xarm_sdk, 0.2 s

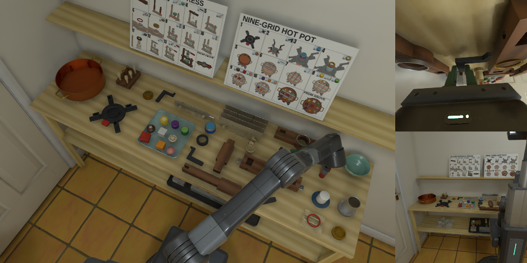R 707 -211 51, 16 69 -70, -98 22 -1, 19. Base. Camera -104 -125 1336, 48 24 -85, 45 -89 0
arm.set_servo_cartesian([707.3, -210.8, 51.3, -178.9, 45.3, -101.7])
arm.set_gripper_position(149)
base.move(0.0, 0.0, 0.0)

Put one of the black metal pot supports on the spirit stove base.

arm.set_servo_cartesian([699.8, -236.6, 70.3, -179.3, 45.9, -109.2])
arm.set_gripper_position(0)
